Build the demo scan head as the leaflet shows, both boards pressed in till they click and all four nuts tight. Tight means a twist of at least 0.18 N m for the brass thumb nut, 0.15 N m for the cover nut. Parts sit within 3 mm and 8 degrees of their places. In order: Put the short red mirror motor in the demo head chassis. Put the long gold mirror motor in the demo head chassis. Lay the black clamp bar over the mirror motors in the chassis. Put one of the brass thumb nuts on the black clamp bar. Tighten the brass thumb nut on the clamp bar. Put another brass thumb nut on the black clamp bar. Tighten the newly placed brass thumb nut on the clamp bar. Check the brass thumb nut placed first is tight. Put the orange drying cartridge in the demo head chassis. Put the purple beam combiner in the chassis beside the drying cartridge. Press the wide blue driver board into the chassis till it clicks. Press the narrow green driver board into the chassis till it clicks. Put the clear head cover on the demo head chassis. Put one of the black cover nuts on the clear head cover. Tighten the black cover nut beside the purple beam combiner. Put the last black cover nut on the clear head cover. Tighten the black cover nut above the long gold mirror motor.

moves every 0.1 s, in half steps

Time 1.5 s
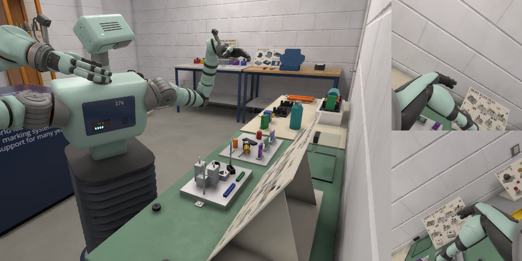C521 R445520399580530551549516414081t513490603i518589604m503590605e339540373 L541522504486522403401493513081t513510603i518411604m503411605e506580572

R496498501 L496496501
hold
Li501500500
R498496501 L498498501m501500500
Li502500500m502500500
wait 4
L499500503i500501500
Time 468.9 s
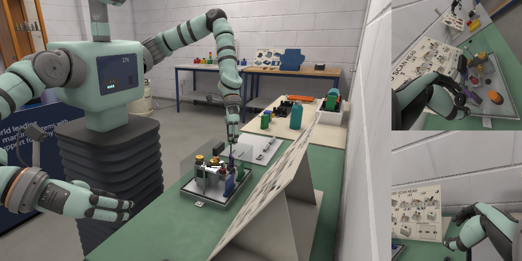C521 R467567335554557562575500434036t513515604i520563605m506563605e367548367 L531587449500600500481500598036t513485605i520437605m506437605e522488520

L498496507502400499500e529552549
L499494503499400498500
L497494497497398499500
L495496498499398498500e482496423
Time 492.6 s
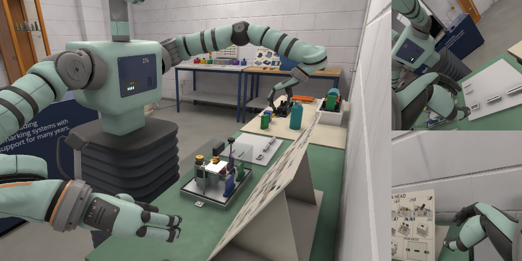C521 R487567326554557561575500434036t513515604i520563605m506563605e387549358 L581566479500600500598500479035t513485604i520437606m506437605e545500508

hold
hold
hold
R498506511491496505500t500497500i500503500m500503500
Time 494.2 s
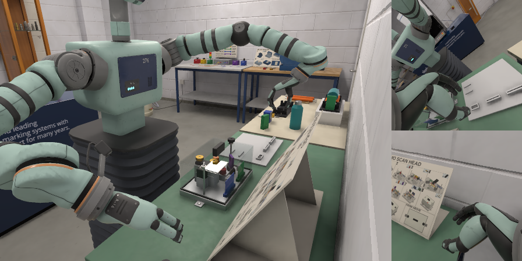C521 R485580334533583545585495448044t512511604i520567605m506567605e384546358 L581566479500600500598500479035t513485604i520437606m506437605e545500508

R497514516486494507500
R498514518484492508500
R498514518484492508500
R496514518486494509500
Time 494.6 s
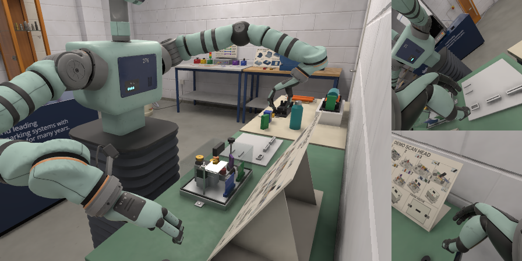C521 R485584337525590536588494453044t512511604i520567605m506567605e384545358 L581566479500600500598500479035t513485604i520437606m506437605e545500508

R496514517486494509500
R497514516486492507500
R497512514488494507500
R497514516488494507500
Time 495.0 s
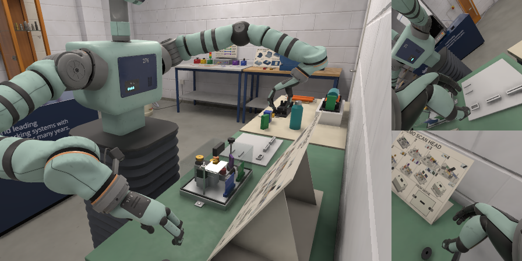C521 R484588340518594528591495458044t512511604i520567605m506567605e384544358 L581566479500600500598500479035t513485604i520437606m506437605e545500508

R497514516486494507500
R497514516486494507500
R496516517486492507500
R496516518486492507500
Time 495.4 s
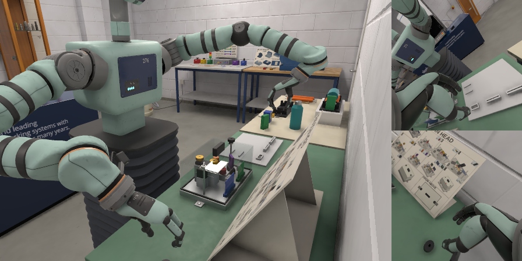C521 R483592342512598518593496463044t512511604i520567605m506567605e384545358 L581566479500600500598500479035t513485604i520437606m506437605e545500508

R498516518486494509500
R497516516486494509500
R497516516486494507500
R498516518484492508500
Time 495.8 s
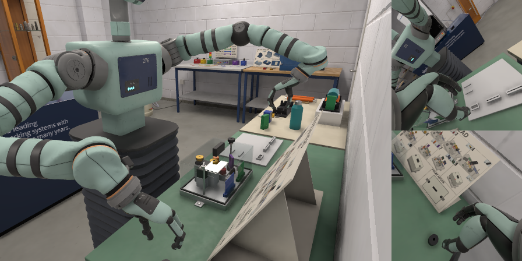C521 R483597345505600508595498468044t512511604i520567605m506567605e386546358 L581566479500600500598500479035t513485604i520437606m506437605e545500508

R496516518484492508500
R496508512489496506500
R498502505
hold
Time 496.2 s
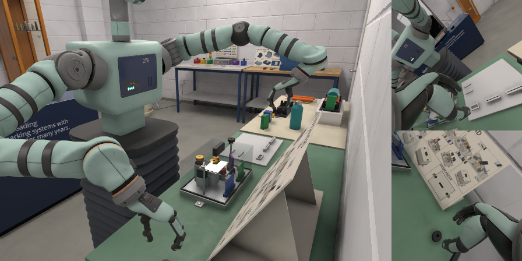C521 R482599347500600500596500471044t512511604i520567605m506567605e386548358 L581566479500600500598500479035t513485604i520437606m506437605e545500508

hold
R499496503
hold
hold
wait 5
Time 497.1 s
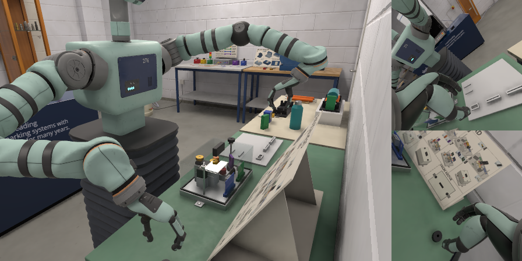C521 R482599347500600500596500471044t512511604i520567605m506567605e386548358 L581566479500600500598500479035t513485604i520437606m506437605e545500508

hold
hold
hold
hold
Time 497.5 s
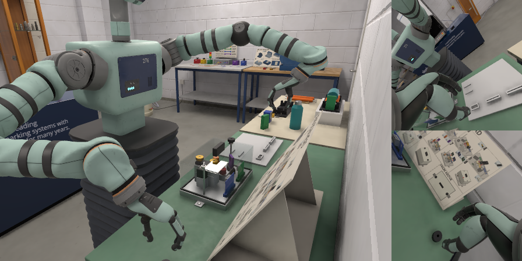C521 R482599347500600500596500471044t512511604i520567605m506567605e386548358 L581566479500600500598500479035t513485604i520437606m506437605e545500508

hold
hold
hold
hold
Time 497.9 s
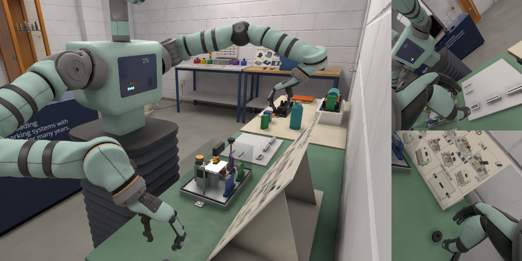C521 R482599347500600500596500471044t512511604i520567605m506567605e386548358 L581566479500600500598500479035t513485604i520437606m506437605e545500508

hold
R499510503t500504500i500499500m500499500
R501526502t501513499i500494500m500494499
R501538502t500504500i500499500m500498500
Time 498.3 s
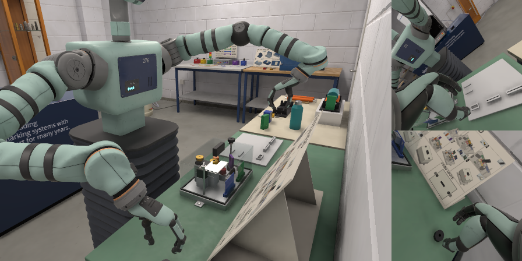C521 R482603347500600500596500472038t513515604i520566605m506566605e387550359 L581566479500600500598500479035t513485604i520437606m506437605e545500508

R500544500t501513498i500493499m500493499
R500542500t500495500i500501500m500501500
R499538503
R499530503m500503501
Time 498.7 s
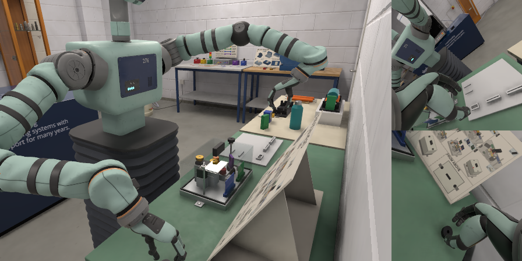C521 R483611347500600500596500471030t513520604i520563605m506563605e388556361 L581566479500600500598500479035t513485604i520437606m506437605e545500508

R499522503
R499512503
hold
hold
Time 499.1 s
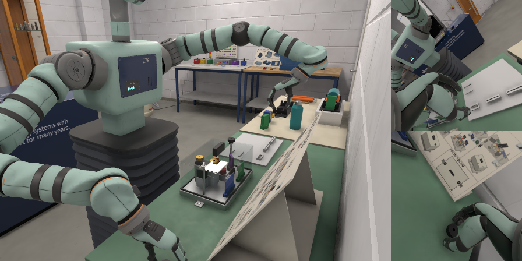C521 R483616347500600500596500471038t513514604i520565605m506565605e388558362 L581566479500600500598500479035t513485604i520437606m506437605e545500508

hold
hold
hold
R498496501500498500500
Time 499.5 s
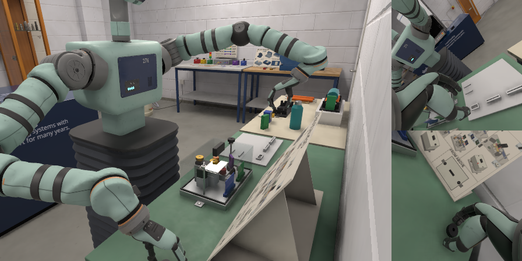C521 R483616347500600500596500471038t513514604i520565605m506565605e388558362 L581566479500600500598500479035t513485604i520437606m506437605e545500508

hold
R500496500
hold
hold
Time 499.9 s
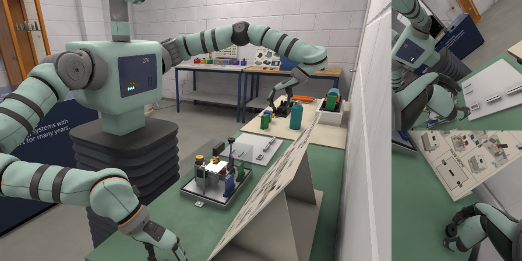C521 R483616347500600500596500472038t513514604i520565605m506565605e388558362 L581566479500600500598500479035t513485604i520437606m506437605e545500508

hold
hold
hold
hold
Rt500502500i500498500m500497500
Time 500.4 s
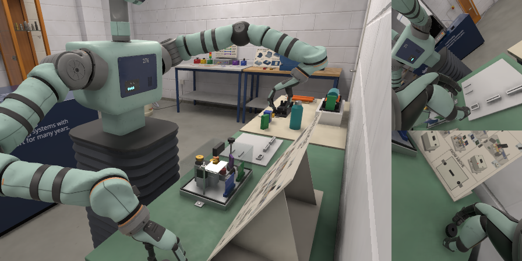C521 R483616347500600500596500472038t513514604i520565605m506565605e388558362 L581566479500600500598500479035t513485604i520437606m506437605e545500508

Rt500505500i500495500m500495500
Rm500495500
Rt500504500i500495500m500495500
Rt500503500i500495500m500495500
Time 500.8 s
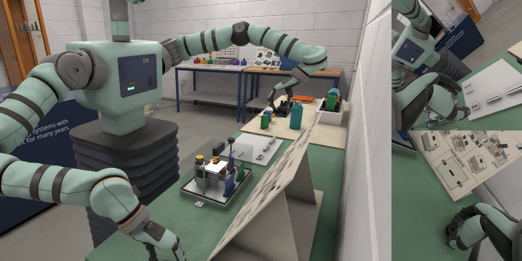C521 R483616347500600500596500472028t513519604i520560605m506559605e388558362 L581566479500600500598500479035t513485604i520437606m506437605e545500508

Rt500503500i500495500m500495500
Rt500503500i500495500m500494500
Rt500503500i500495500m500494500
Rt500499500i501500500m500494500
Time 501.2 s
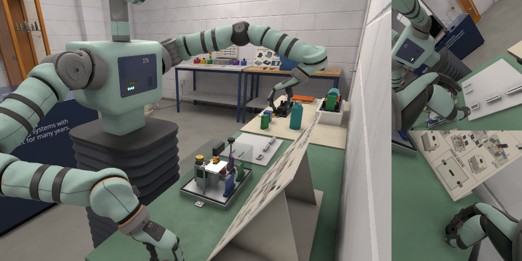C521 R483616347500600500596500472021t513521604i520555606m506553606e388558362 L581566479500600500598500479035t513485604i520437606m506437605e545500508

Rt500503499i500499499m500499499
Rt500508498i499498499m500498498
Rt500511498i499496499
Rm499497498
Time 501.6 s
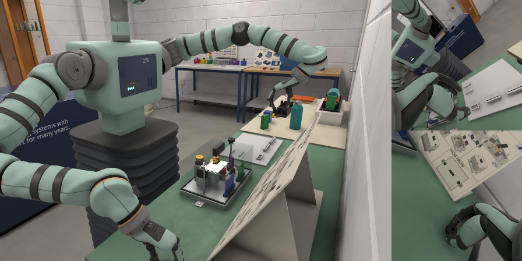C521 R483616347500600500596500472020t513522604i520555605m506553605e388558362 L581566479500600500598500479035t513485604i520437606m506437605e545500508

R499482503t501509498i499495499m499496498
R499464503i499494499m500495498
R500460506499496498500t501509498
R502464510500490500500
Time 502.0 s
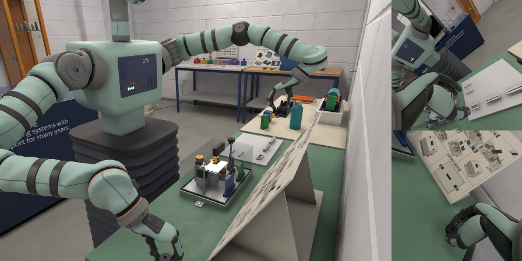C521 R483611347500600500596500473019t513522604i520554606m506553605e388554360 L581566479500600500598500479035t513485604i520437606m506437605e545500508

R504472516500484500500
R505480519500478500500t501510498m499495499
R509482524500470500500
R510482526500466500500
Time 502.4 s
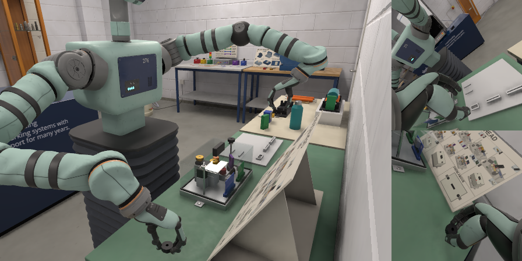C521 R484606351500600500600500490019t513522604i520554606m505553605e389551358 L581566479500600500598500479035t513485604i520437606m506437605e545500508

R506484523500472500500
R505486519500478500500
R506486521500476500500
R507484525500472500500
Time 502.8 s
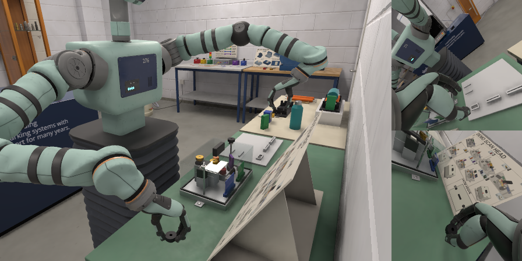C521 R486604355500600500600500508019t513522604i520554606m505552605e391549357 L581566479500600500598500479035t513485604i520437606m506437605e545500508

R508484522500474500500
R505488519502478499500
R505488519502476499500
R506486521500474500500
